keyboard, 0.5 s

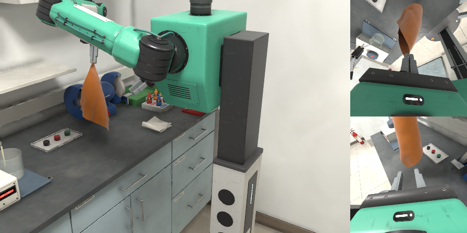R -189 571 1634, -72 51 -47, -54 0 84, 33. L -345 403 1544, -5 93 -37, 100 3 -7, 2. Base. Camera 832, 0 39 92, 100 -1 0

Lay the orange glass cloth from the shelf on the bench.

R> a4 w5 q3 L> d2 k1 e17 x1
